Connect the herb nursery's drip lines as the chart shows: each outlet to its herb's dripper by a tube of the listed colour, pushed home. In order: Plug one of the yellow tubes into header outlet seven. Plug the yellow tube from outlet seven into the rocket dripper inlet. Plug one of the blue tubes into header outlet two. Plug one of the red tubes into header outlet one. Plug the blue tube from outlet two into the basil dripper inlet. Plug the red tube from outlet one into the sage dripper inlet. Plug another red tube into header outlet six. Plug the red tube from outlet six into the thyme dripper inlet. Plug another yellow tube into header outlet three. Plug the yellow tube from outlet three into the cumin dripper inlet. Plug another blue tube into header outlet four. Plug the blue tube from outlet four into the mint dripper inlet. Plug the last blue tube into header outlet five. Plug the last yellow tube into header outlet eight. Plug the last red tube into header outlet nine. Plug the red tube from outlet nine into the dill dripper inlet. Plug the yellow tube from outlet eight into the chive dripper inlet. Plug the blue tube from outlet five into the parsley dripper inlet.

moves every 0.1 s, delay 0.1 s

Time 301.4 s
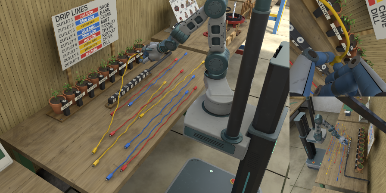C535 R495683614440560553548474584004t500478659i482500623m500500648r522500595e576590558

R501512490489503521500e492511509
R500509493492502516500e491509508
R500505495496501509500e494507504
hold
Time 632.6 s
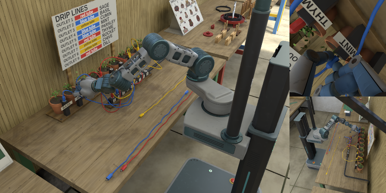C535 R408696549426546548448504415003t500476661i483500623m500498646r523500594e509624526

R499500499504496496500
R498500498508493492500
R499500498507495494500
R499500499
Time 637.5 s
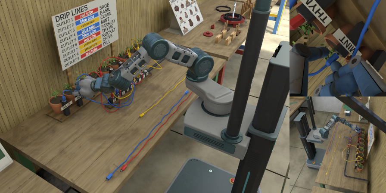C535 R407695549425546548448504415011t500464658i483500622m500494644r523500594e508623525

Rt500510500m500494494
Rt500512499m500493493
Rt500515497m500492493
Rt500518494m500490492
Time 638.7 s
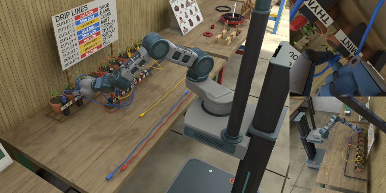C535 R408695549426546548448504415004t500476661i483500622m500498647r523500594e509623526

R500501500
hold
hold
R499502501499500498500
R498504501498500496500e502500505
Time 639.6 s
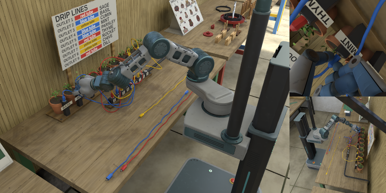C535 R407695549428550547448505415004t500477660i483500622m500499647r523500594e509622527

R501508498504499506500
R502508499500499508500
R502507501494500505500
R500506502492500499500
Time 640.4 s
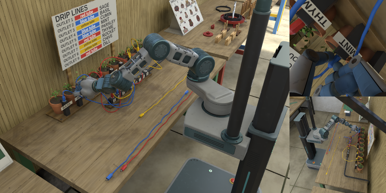C535 R408696549425545548448503415004t500477660i483500622m500500648r523500594e509624526

R499503500
R499499500
hold
R499499500
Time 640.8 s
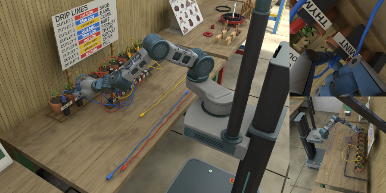C535 R408696549425546548448504415004t500477660i483500622m500500648r523500594e509624526

hold
hold
Rt500493498m500490492
hold
Rt500493498m500490492
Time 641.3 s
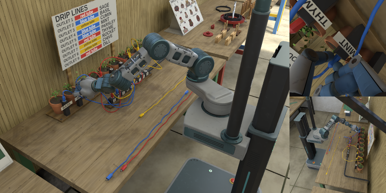C535 R408696549425547547448504415005t500474659i483500622m500498647r523500594e509624526

Rt500493497m500490491
Rt500493497m500490492
Rt500488500m500491492
Rt500487502m500491492
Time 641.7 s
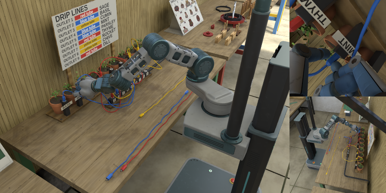C535 R407696549425547547448504415011t500465656i483500622m500494644r523500594e509624526

Rt500491503
hold
Rm500491493
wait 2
Rt500510502m500497499
Rm500495496
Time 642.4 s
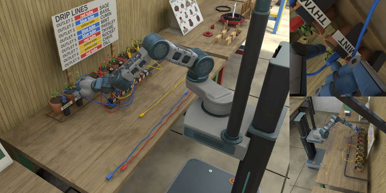C535 R407696549425546547448504415022t500454659i483500622m500494644r523500594e509624526

Rt500511501m500494494
Rt500514499m500492493
Rt500515498m500491492
Rt500515497m500490491
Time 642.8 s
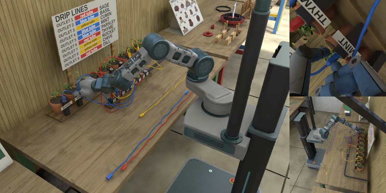C535 R407696549425546547448504415009t500467660i483500622m500495644r523500594e509624526

Rt500516495
Rt500518494
Rt500520492m500490491
Rt500521490m500490491
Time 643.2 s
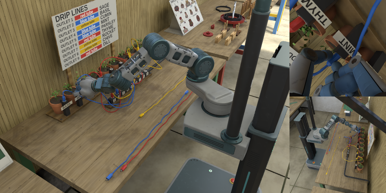C535 R408696549425546548448504415004t500473660i483500622m500496645r523500594e509624526

Rt500521490m500490492
Rt500521490m500490492
hold
hold
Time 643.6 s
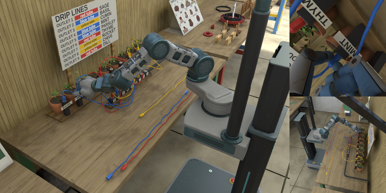C535 R408696549425546548448504415004t500476659i483500623m500499647r523500594e509623526

R499503500499500499500
R499505500499500498500
R500506500501500500500
R501508499502500503500
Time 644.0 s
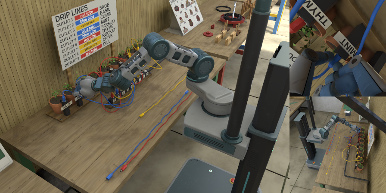C535 R408696549426547547448503415004t500477659i483500622m500500647r523500594e509623526

R500508499501500501500
R499508500499500498500
hold
hold
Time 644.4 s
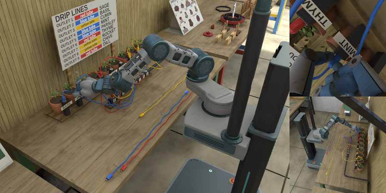C535 R408696549425545549447504415004t500477659i483500622m500500647r523500594e508625525

R499503500
R499499500
hold
hold
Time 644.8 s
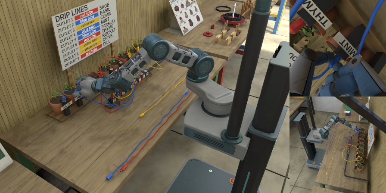C535 R408696549425546548448504415004t500477659i483500622m500500647r523500594e509624526

hold
Rt500493498m500492496
hold
R499499500t500493498m500492495
Rt500493497m500491493
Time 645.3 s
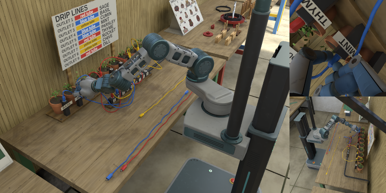C535 R408696549425546548448504415006t500472658i483500623m500497646r523500594e509624526

R501499502500500500500t500489499m500490491
Rt500486501
Rt500490503m500490492
Rt500495502m500490491
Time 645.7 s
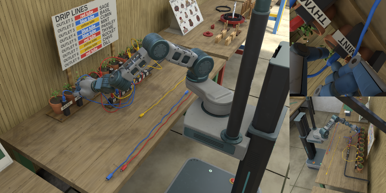C535 R407696549425546547448504415016t500461656i483500622m500495645r523500594e509624526

Rt500499501
hold
R501500503
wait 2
R507498499
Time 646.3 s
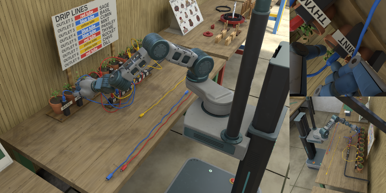C535 R407696549425546547448504414020t500456658i483500622m500494644r523500594e509624526

R515496494
R523492488
R526489482t500502500m500497498
R531483478m500498499
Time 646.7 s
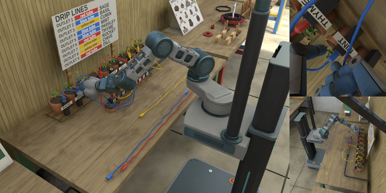C535 R414693545425546548448504415019t500456658i483500622m500494643r523500594e512621524

R536478476t500502499m500499499
R539474476m500499499e533480493
R540474479500502499500t500501500
R543475491499506498500t500501500
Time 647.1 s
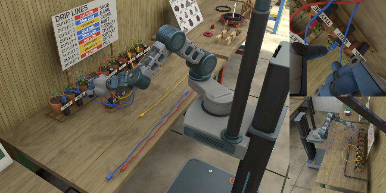C535 R429684536425546548448504415018t500458657i483500622m500495644r523500594e524613521

R543479505497510496500
R539486524496514495500
R535493538496517494500
R533497543496518494500
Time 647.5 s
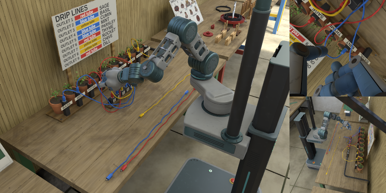C535 R447677541435552556436503423017t500459658i483500622m500495645r523500594e536604523

R534497543496519494500
R536497541495519493500
R538498539495520493500e509496515
R541498537495520493500
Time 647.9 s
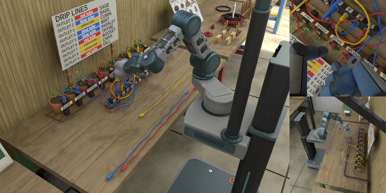C535 R462676558456561566419505442017t500459658i483500622m500495645r523500594e540600530

R543498534495520494500
R544499531495520494500
R546500529495520493500
R548499526495520492500
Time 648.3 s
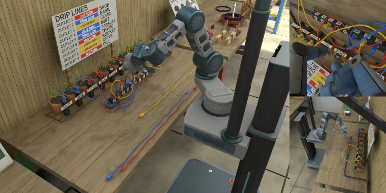C535 R480675572481568571406509466017t500459658i483500622m500495645r523500594e545598536

R550499523495521493500
R551500519495521493500
R552501517495522493500
R552503514494522492500
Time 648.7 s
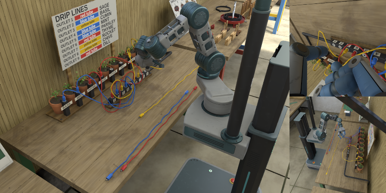C535 R502675581508574567402517493017t500459658i483500622m500495645r523500594e550595542

R552505510494522492500
R553510506494522492500e509503509
R552516503495521493500
R547524500495520493500
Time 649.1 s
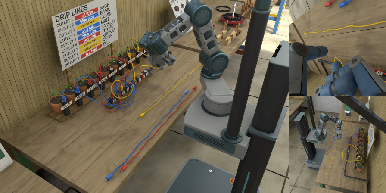C535 R524679585534576555406527521017t500459658i483500622m500495645r523500594e554595546

R542532497495518494500
R537539496495517494500
R535541495495515495500
R527542496496512497500
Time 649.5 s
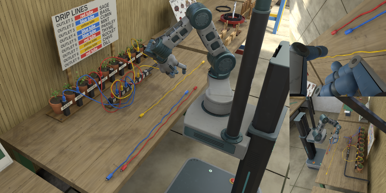C535 R542693583554575539417537542017t500459658i483500622m500495645r523500594e556598549

R519541497497509498500e495519505
R510535498e493518503
R503527500498502501500e495514503
R500514500
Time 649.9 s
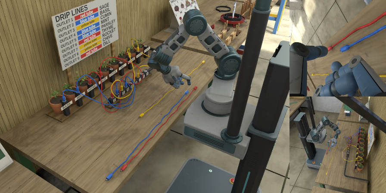C535 R550709582560574531424541550017t500459658i483500622m500495645r523500594e553606551

R500505500
hold
hold
hold
R502510504
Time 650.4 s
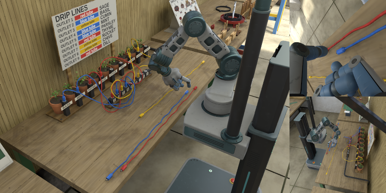C535 R550711582559575530423541550017t500459658i483500622m500495645r523500594e552608551

R505520508
R505524509500501500500
R503521506
R502519503
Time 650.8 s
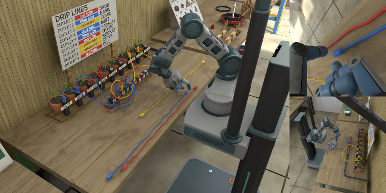C535 R551718584560575530424541550017t500459658i483500622m500495645r523500594e549612553

R501516502
R500509501
hold
R500500499m500497498
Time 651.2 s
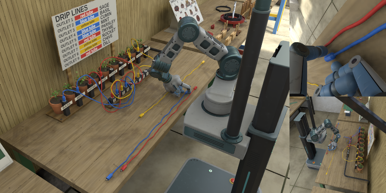C535 R551724585560575529424541551017t500459658i483500622m500495644r523500594e546616554

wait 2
Rm500495497
Rm500494496
Rt500507503m500496497
Rm500498498
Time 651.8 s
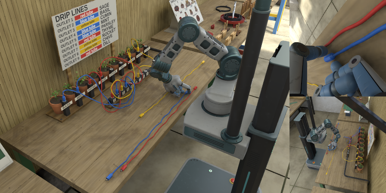C535 R551724585559575530424541550016t500459658i483500622m500494644r523500594e547616554

Rt500509502
Rt500513499
Rt500515498m500497497
Rt500516497m500495496
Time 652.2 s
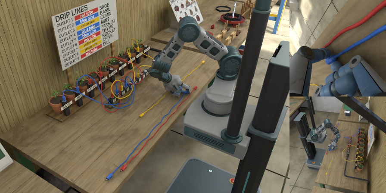C535 R552724585560575529424541551008t500468661i483500622m500495645r523500594e547616554

Rt500518495m500494494
Rt500521492m500492493
Rt500522491m500490492
Rm500490492
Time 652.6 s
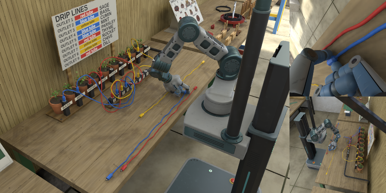C535 R552724585560574529424542551005t500472661i483500622m500496645r523500594e547616554

Rt500522491
Rt500522490
hold
R498501501
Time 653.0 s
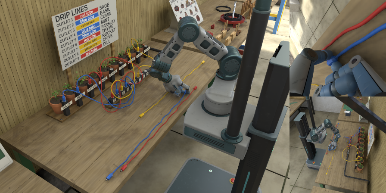C535 R552724585560574529425542551005t500473661i483500622m500496645r523500594e546616554

R498491501m500490491
R499480501m500490492
R500467500e517480497
R500462500e519481496
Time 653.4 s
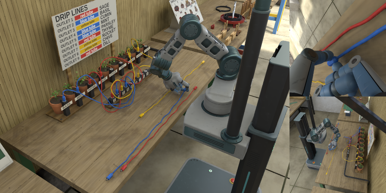C535 R551718585559575529424541550004t500475660i483500623m500498646r523500594e549613554

R500474500e513487497
hold
hold
R500500500
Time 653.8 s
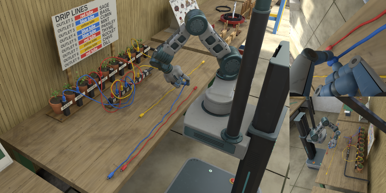C535 R551709585559575529424540550004t500475660i483500623m500498646r523500594e554607553

hold
R498497500500502502500
R494491499499506508500
R490484498499511514500
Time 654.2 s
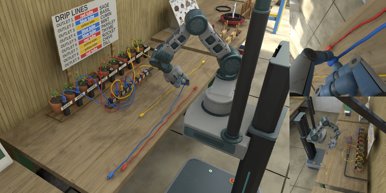C535 R551709585558576528424539552004t500475660i483500623m500498646r523500594e555607553

R487479498498515519500
R484478498498517522500
R483478498497518523500
R482480497497518523500
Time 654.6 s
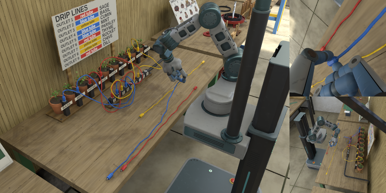C535 R544700584539591516429519568004t500475660i483500623m500498646r523500594e569600554

R481482498497518524500
R480486498498518524500
R478489498498518524500
R476493498497517524500
